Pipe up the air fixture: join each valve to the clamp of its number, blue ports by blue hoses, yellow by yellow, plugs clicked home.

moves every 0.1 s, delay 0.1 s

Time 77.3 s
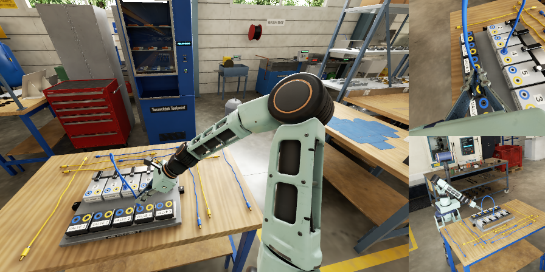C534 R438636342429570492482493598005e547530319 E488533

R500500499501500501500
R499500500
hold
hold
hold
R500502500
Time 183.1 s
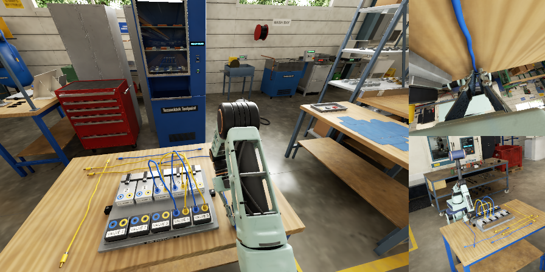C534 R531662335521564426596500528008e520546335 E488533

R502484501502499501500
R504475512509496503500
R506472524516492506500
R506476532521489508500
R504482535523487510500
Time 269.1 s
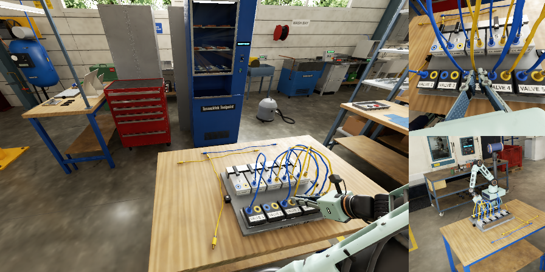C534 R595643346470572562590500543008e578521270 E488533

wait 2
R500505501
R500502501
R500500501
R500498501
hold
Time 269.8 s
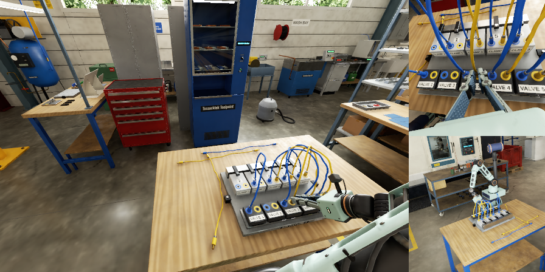C534 R595643345471573561590500543009e576520270 E488533

hold
R500499501501500500512
R500500501
hold
hold
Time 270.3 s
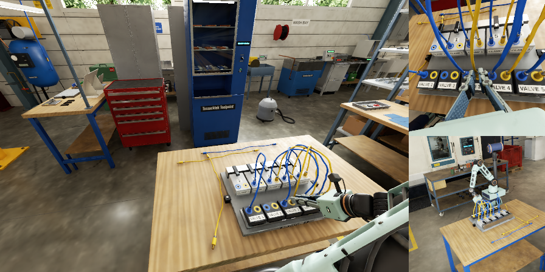C534 R595643346471573561590500543019e576521270 E488533

R500500499
hold
hold
hold
R503494494
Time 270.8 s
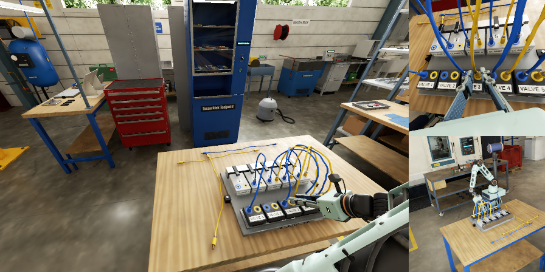C534 R595643346471573562590500543021e576520270 E488533

R507487486
R512476475499500500500
R515466469498499499500
R512456471492499496500
R505449478485499494523
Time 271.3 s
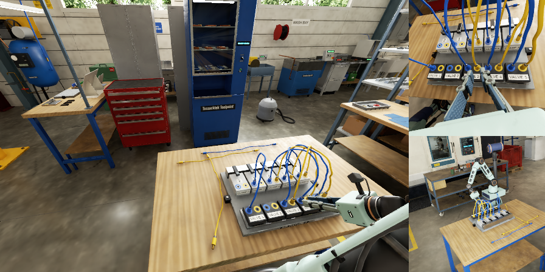C534 R601631334472575559590499543021e568516266 E488533

R496447491479498490500
R489450500475498488500
R482456507473498487500
R478461510473498486500
R473467512473498486500
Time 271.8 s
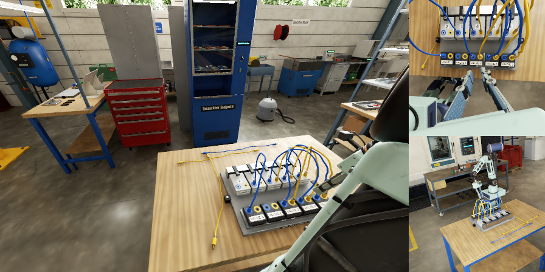C534 R596604332489597521589500546027e540506267 E488533

R468471513473498486500
R461476512473498485500
R454482509475497486500
R447489505478497487500
R442497500481498489500e506505523
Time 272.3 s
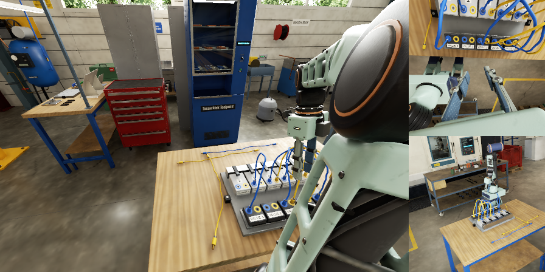C534 R575591337516595473587500550044e537507273 E488533

R441505495485499492500
R443512491488500495500
R444518489491501497500
R445522488493503498500
R447527487495505498500
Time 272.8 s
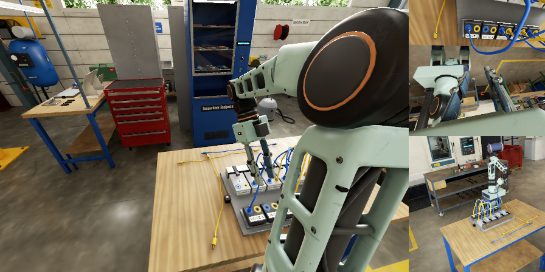C534 R542597332529582450587499550044e537510286 E488533

R449533487496508499500
R453538488496513500500e505514532
R458543489495517500500
R466549491493521499500
R473553493492526499500
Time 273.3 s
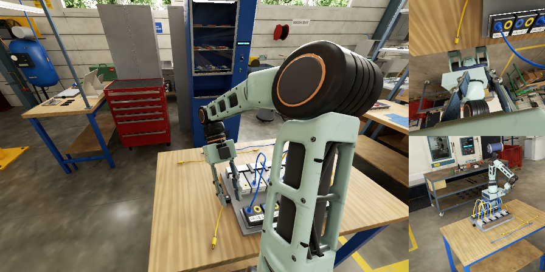C534 R518618326519575436596499527044e539518306 E488533

R482556495493529500500
R489557496493529501500
R494554497494525502500e524533531
R498548499495520501500e523531525
R500534499498512501500
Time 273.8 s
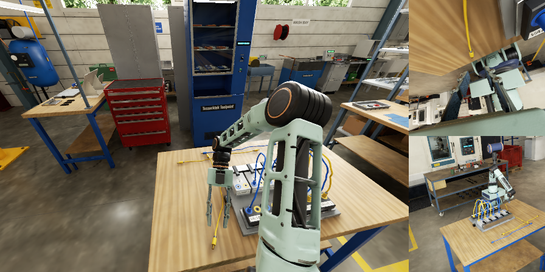C534 R512647324485564425598499480044e549537325 E488533

R500522500500506501500
R500510500
hold
R501501500
hold
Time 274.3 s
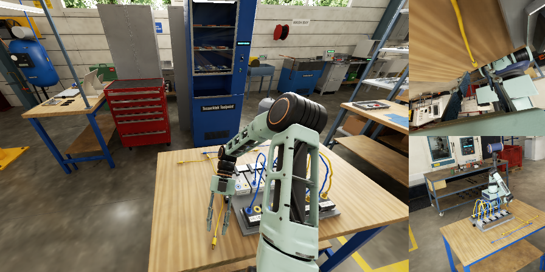C534 R512653324481564426597500475044e551540327 E488533

hold
hold
R499506500501500500492
R498513499502500499482
R498516499502500499500
R499516500502500500500
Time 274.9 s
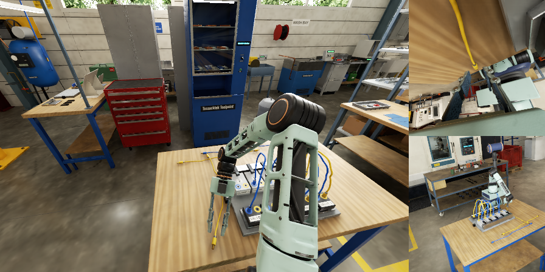C534 R512656324481565427597500475031e550541328 E488533

R500513500
R500509500
R500504500501499499500
hold
R500501500
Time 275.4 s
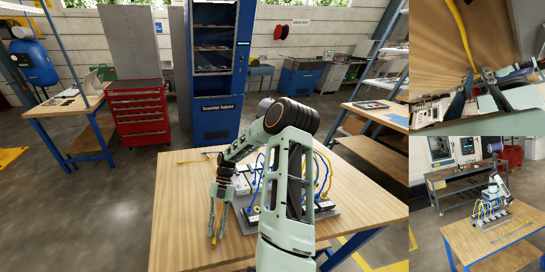C534 R511661324482567428597500476026e550544331 E488533

R500501500500500500486
hold
R501501499
hold
hold
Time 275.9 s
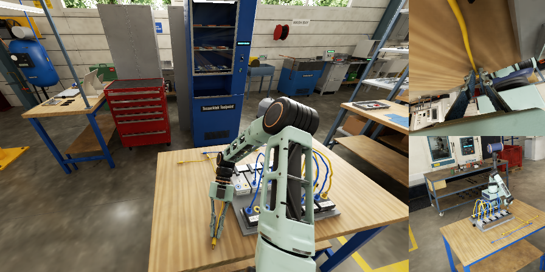C534 R511662324482567428597500476012e550544330 E488533

R499501497
R499501494500500500488
hold
hold
R499500498
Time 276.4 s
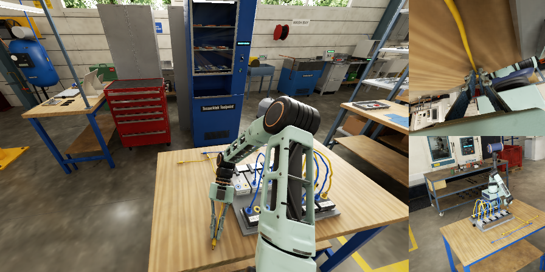C534 R511662322482567428597500476009e550543330 E488533

hold
hold
hold
R500491500
R499480500501498500500
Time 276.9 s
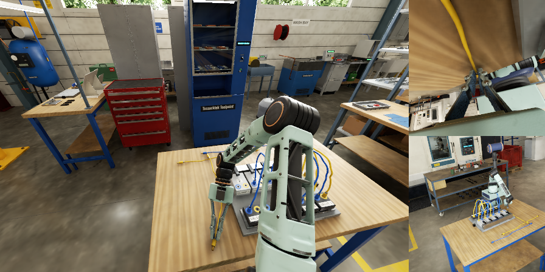C534 R511662322482567428597500476008e550543330 E488533

R492468499505490499500
R483460498508481499500e476468477
R477461496509475499500
R475465495509472500500
R470464496506470501500
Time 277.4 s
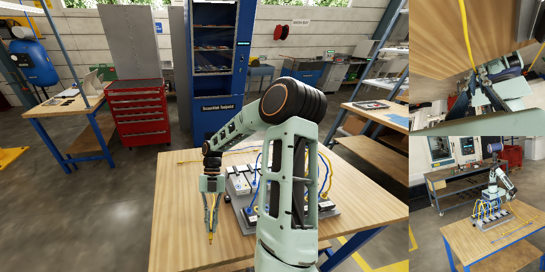C534 R504643321504576435600500506008e537526317 E488533

R467461496505470502500
R469464495508472504500
R474470494512474507500
R479474493514476510500
R481475493514477512500
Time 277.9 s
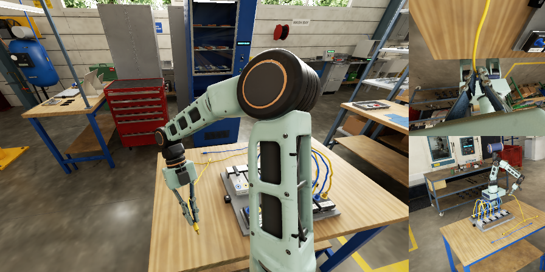C534 R488625318528587460582500557008e526514298 E488533

R481474493513478513500
R481474494511481512500
R484479496507488508500
R488486499503495504500
R494493501500498501500
